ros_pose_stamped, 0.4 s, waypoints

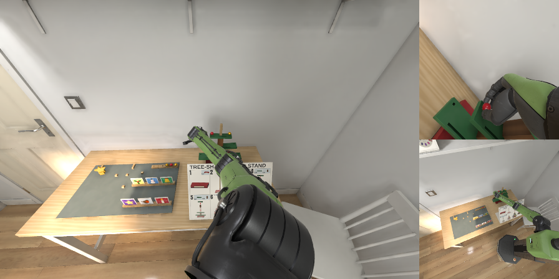R 469 -683 167, -26 -28 -92, 57 -82 9, 11, tips 16 34 124, 24 61 125, 6 58 124, -10 43 56. Base. Head -60 39. Camera 91 -73 782, 39 -68 -63, -87 -49 0
pose: {position: {x: 0.4692, y: -0.6835, z: 0.1671}, orientation: {x: 0.938, y: 0.285, z: -0.168, w: 0.098}}
gripper: {position: 0.0111}
thumb: {thumb_x: 0.0163, thumb_y: 0.0335, thumb_z: 0.1238}
index: {index_x: 0.0239, index_y: 0.0610, index_z: 0.1251}
middle: {middle_x: 0.0056, middle_y: 0.0583, middle_z: 0.1242}
ring: {ring_x: -0.0100, ring_y: 0.0429, ring_z: 0.0558}
base: {forward: 0.0000, left: 0.0000, turn_left: 0.000}
head: {pan: -1.053, tilt: 0.677}

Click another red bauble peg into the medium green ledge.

pose: {position: {x: 0.4645, y: -0.6821, z: 0.1539}, orientation: {x: 0.939, y: 0.283, z: -0.175, w: 0.090}}
gripper: {position: 0.0006}
thumb: {thumb_x: 0.0189, thumb_y: 0.0593, thumb_z: 0.1133}
index: {index_x: 0.0209, index_y: 0.0452, index_z: 0.1193}
middle: {middle_x: 0.0058, middle_y: 0.0476, middle_z: 0.1197}
ring: {ring_x: -0.0099, ring_y: 0.0420, ring_z: 0.0564}
base: {forward: -0.0001, left: 0.0000, turn_left: 0.000}
head: {pan: -1.051, tilt: 0.677}
